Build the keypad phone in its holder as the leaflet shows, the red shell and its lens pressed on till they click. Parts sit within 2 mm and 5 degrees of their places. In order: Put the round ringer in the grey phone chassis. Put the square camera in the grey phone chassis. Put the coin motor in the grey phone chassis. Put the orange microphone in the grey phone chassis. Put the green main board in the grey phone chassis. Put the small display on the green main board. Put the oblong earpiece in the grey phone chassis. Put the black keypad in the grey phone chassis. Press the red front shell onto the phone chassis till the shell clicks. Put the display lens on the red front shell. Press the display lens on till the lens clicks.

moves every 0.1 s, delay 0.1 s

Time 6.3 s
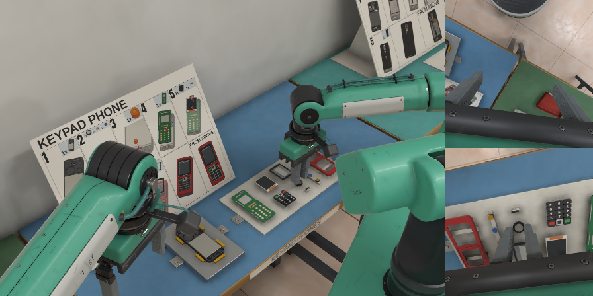C540 R546741506499600500427499432018e639674502 L468683388500600500454500411110e432645304

R501506499
R501503499
R500501499
hold
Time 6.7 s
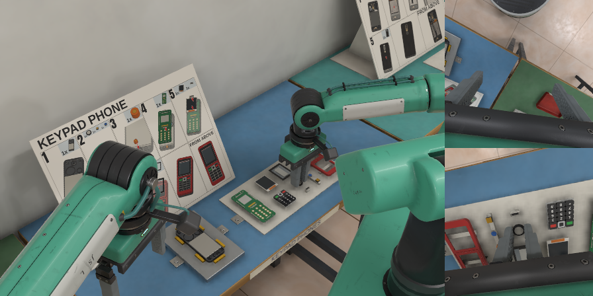C540 R547744506499600499426499433018e639674502 L468683388500600500454500411110e432645304

hold
R500499499501500500497
R500499499500500500496
R500499499500500500500
R501499499500500500497
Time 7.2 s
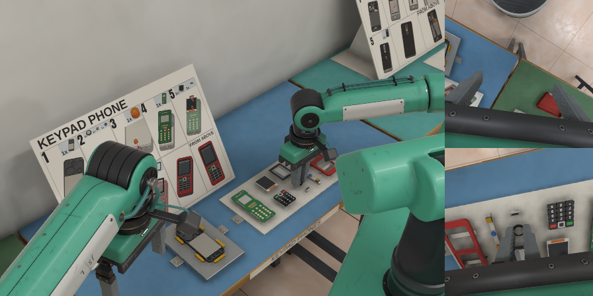C540 R547744506499600499426499433014e639674502 L468683388500600500454500411110e432645304

hold
R500499499500500500496
R500497499500500500509
R500494499
R497490497
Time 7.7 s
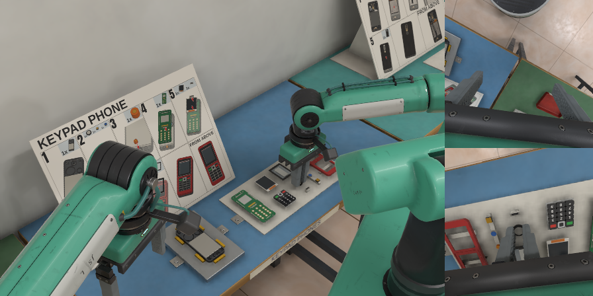C540 R547743506499600499426499433013e639674502 L468683388500600500454500411110e432645304

R492487493
R481485485
R468485476
R459486470
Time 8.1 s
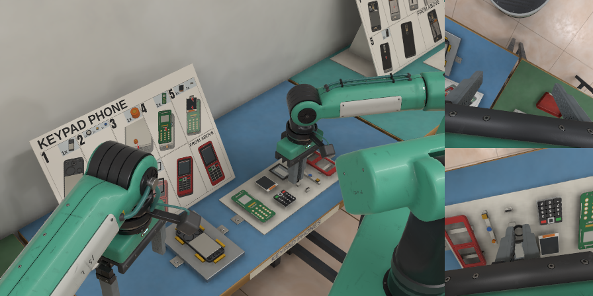C540 R541738502499600500426499433013e632676506 L468683388500600500454500411110e432645304

R456489468501499500500 L500500498
R456492468e445507520
R456494469e444505517
R457496469
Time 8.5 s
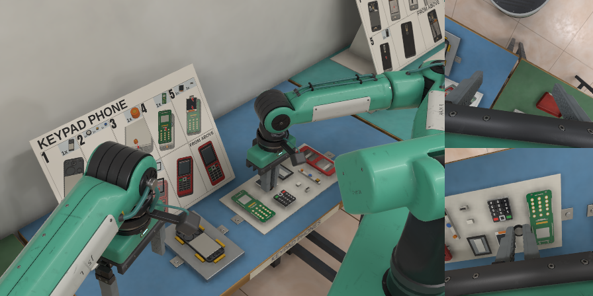C540 R523734489500600500427500432013e610679514 L468683388500600500454500411110e432645304

R457499468
R457501468500499500500
R457502469
R457503468
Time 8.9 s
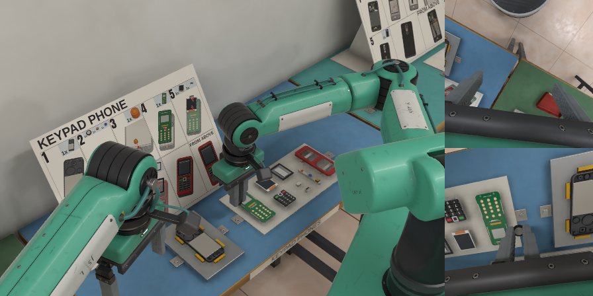C540 R507734479500600500427500432013e591681517 L468683388500600500454500411110e432645304

R457504468e442504495
R461505471
R467505476
R477505482
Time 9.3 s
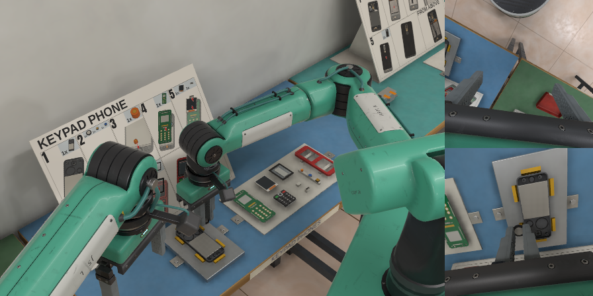C540 R488737465500600500427500432013e563684515 L468683388500600500454500411110e432645304

R487504489
R494503495
R498501498500499500500
hold
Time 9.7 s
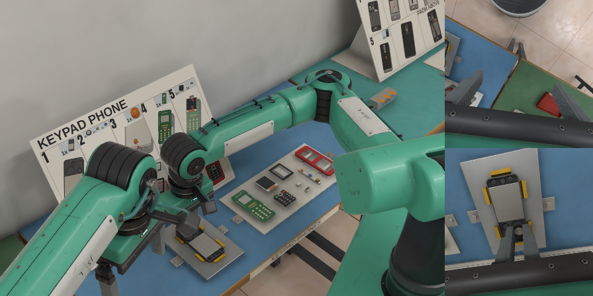C540 R482739461500600500427500432013e558685513 L468683388500600500454500411110e432645304

hold
R502503501
R502506503500501500500
R502508502
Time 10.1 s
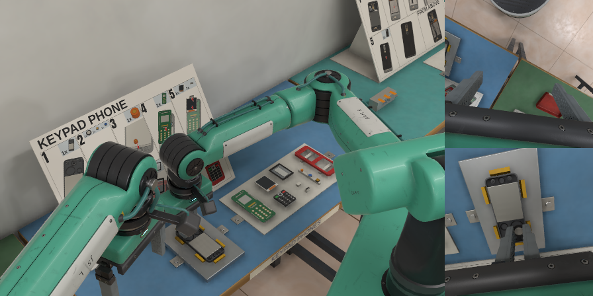C540 R482740462500600500428500431013e559686513 L468683388500600500454500411110e432645304

R501506501
R501504500
R500502500
hold
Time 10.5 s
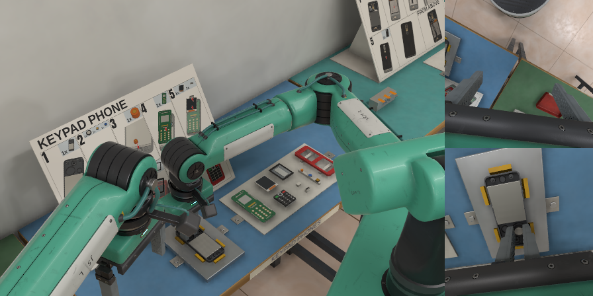C540 R482742462500600500427500432013e559687513 L468683388500600500454500411110e432645304

hold
hold
R501499499500500501510
R501499499500500501505
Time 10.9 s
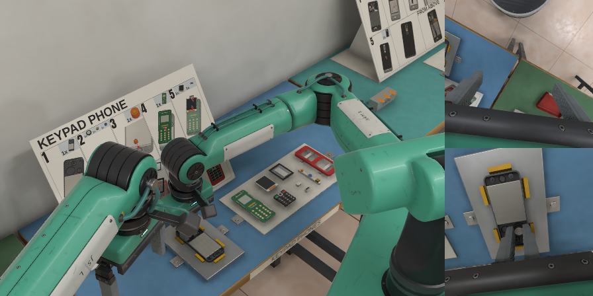C540 R482742463500600500427500432013e559687513 L468683388500600500454500411110e432645304

hold
hold
R500497499
R500493499
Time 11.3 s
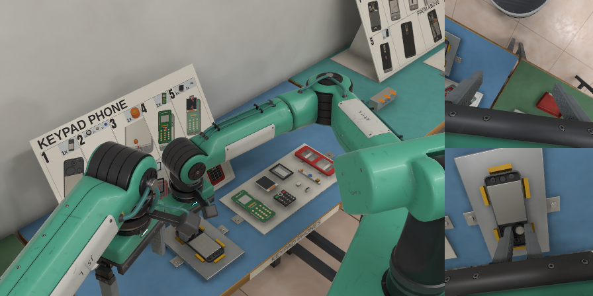C540 R482742463499600500427499432018e560687513 L468683388500600500454500411110e432645304

R503490500500499500500
R507490503501496500500
R515491508501491500500
R525490514500486500500
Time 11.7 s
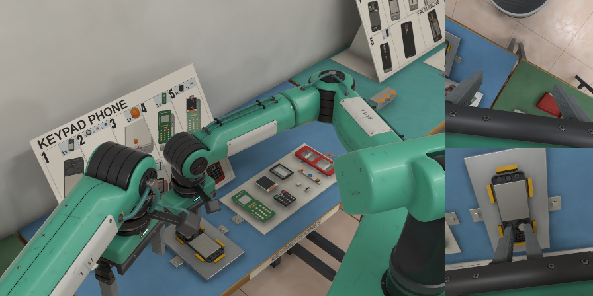C540 R484739464499600500430500429018e561686514 L468683388500600500454500411110e432645304

R532490518500482499497
R534492519500480499500
R533494519500480499500
R533495519500481500500e542493503
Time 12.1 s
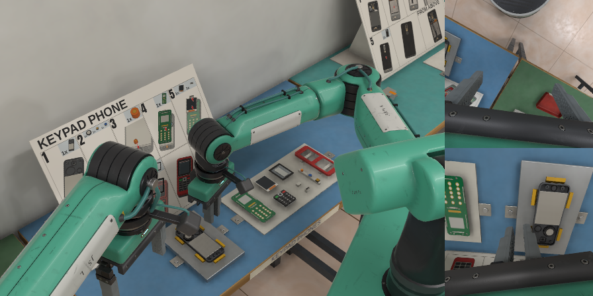C540 R497736471500600500451500413015e575684517 L468683388500600500454500411110e432645304

R533495519500481500500e541491501
R533496518500481499500
R533497519500481499500
R533497519500481500500
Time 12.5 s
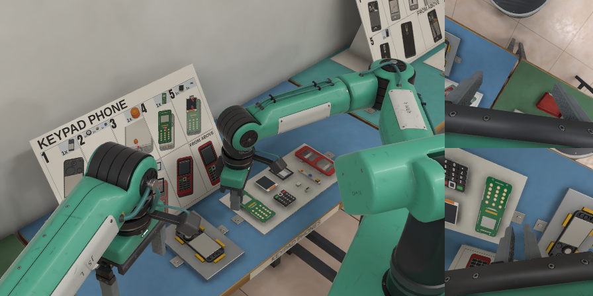C540 R510734479499600500476500403015e593681517 L468683388500600500454500411110e432645304

R534498519500480500500
R533499518500480499500
R533500518500480499500
R533500518500481500500
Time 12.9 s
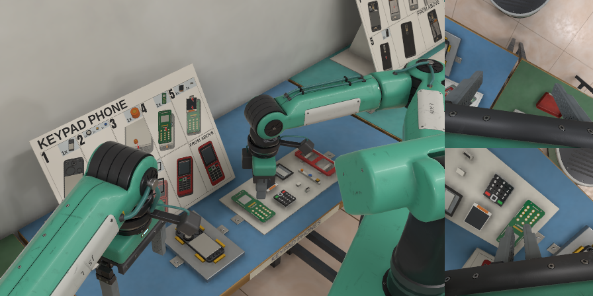C540 R524734487499600500505500400015e611679514 L468683388500600500454500411110e432645304

R533501519501481500500
R533502519501481500500
R533503519500480499500
R534503519500480499500
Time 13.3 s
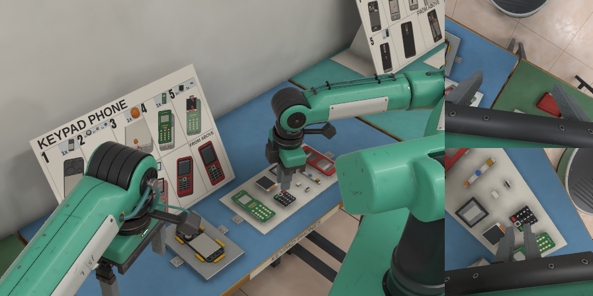C540 R538735495499600500532500405015e628677508 L468683388500600500454500411110e432645304

R533504518500480500500
R533506518500481500500
R531507517500483500500
R526507514500485500500
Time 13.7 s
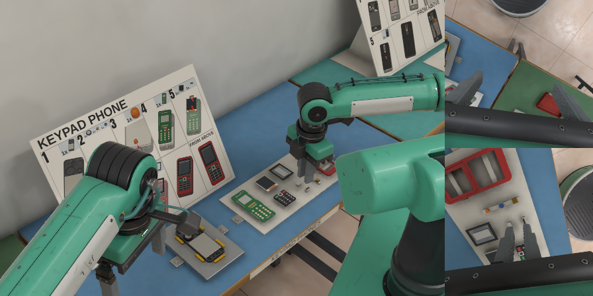C540 R551738503499600499557500418015e642674500 L468683388500600500454500411110e432645304

R518507510501489500500
R511506505501493500500
R505504502
hold
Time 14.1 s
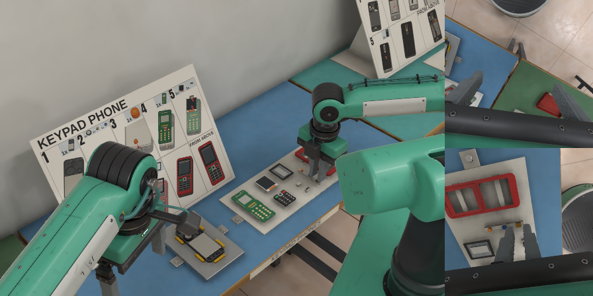C540 R558741507499600500568501427015e649671494 L468683388500600500454500411110e432645304

hold
hold
R501503499
R501506499
R500506499
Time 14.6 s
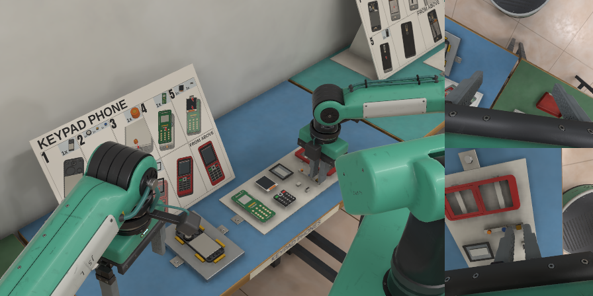C540 R558743508499600500568501427015e649671494 L468683388500600500454500411110e432645304

R500503499
hold
hold
hold
R500499498500500500497
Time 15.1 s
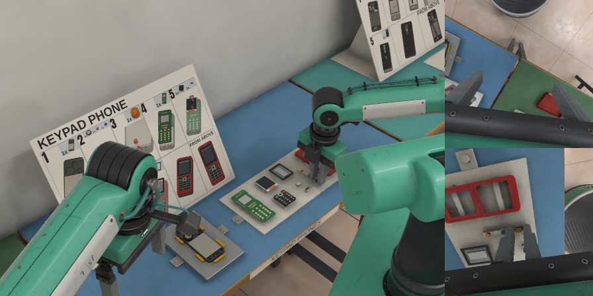C540 R558744508499600500568501427015e649671495 L468683388500600500454500411110e432645304

R500499498500500500496
hold
R501499499500500500497
hold
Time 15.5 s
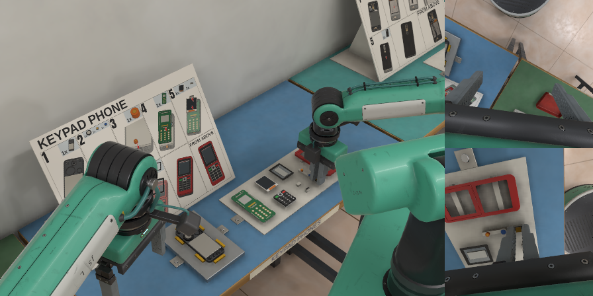C540 R558744507499600500568501427008e649671495 L468683388500600500454500411110e432645304

hold
R500497499e500505501
R500494499
R496490498500500500496
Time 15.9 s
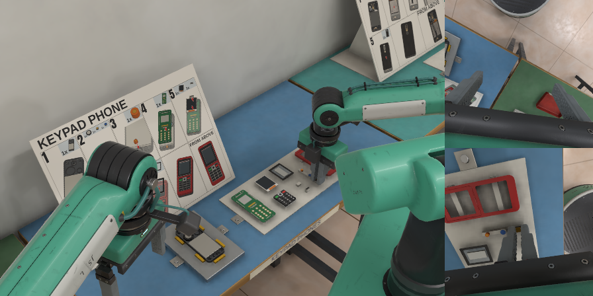C540 R558743508499600500568501427008e649672495 L468683388500600500454500411110e432645304

R491488494500500499497
R479486488
R466485481
R456486476
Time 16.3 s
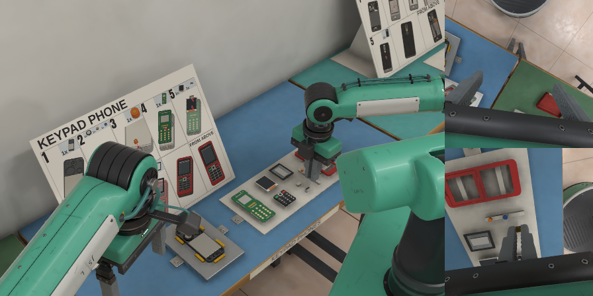C540 R550738503500600500568500427008e642674500 L468683388500600500454500411110e432645304

R453489475
R454492475
R454494474
R454495474
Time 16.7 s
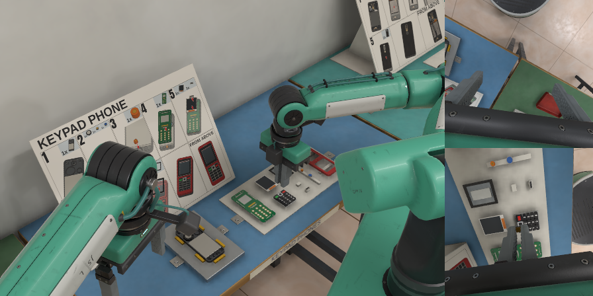C540 R533735495500600500568500427008e627676508 L468683388500600500454500411110e432645304

R454497474
R454499475
R454500475500499501500e441506509
R455501475e443503506
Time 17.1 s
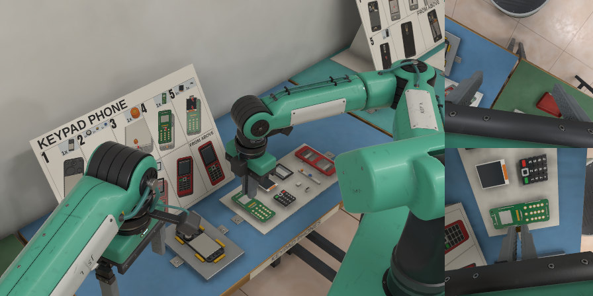C540 R511734483500600499568499427008e598681517 L468683388500600500454500411110e432645304

R455502474
R455504474
R454506475
R458507477
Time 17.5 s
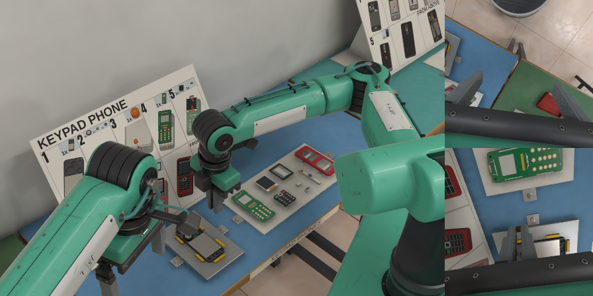C540 R492736473500600499569500427008e574683516 L468683388500600500454500411110e432645304

R465508480
R476507486
R486506492
R494504496
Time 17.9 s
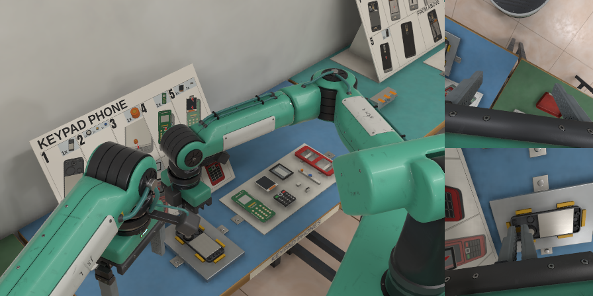C540 R480740468500600499569499427008e561685514 L468683388500600500454500411110e432645304

hold
hold
hold
R500502498
R500505498
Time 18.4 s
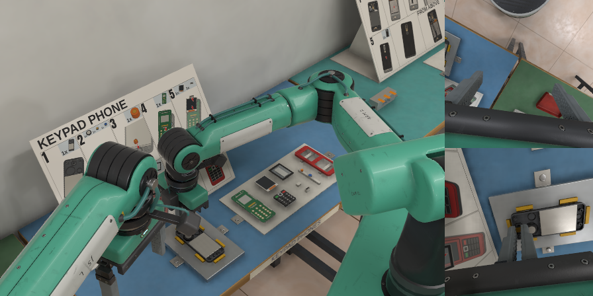C540 R480741467500600499569500427008e560686514 L468683388500600500454500411110e432645304

R500505498
R500502499
R500500499
hold
